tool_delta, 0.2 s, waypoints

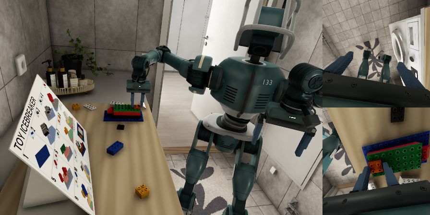R -64 480 948, 0 100 0, -98 0 -17, 34. L 376 339 501, 0 100 0, -95 0 31, 110. Base. Camera 562, 5 45 89, 99 -12 0

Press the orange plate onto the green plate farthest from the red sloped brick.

R500500500500500500505 L500500500 B500500500
